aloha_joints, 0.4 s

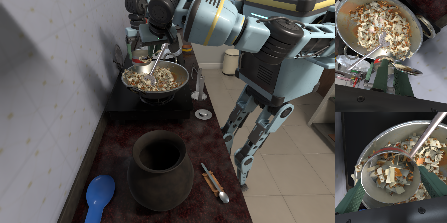R joints 105 15 -86 45 -89 97 -63, 618 -178 1122, 1 1 -100, -100 -6 -1, 93. L joints 105 11 -74 46 -70 83 -50, 610 26 1205, 3 -58 -81, 100 6 0, 13. Torso joints 510. Base. Camera 772 668 1453, -25 -74 -62, -95 33 -1
[1.836, 0.198, -1.296, 0.802, -1.221, 1.454, -0.875, 0.11, 1.841, 0.258, -1.508, 0.786, -1.559, 1.698, -1.100, 0.84, 0.510, 0.000, 0.000, 0.000]

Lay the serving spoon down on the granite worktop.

[1.814, 0.271, -1.335, 0.956, -1.260, 1.403, -0.922, 0.00, 1.838, 0.257, -1.509, 0.784, -1.558, 1.697, -1.102, 0.79, 0.510, 0.000, 0.000, 0.000]
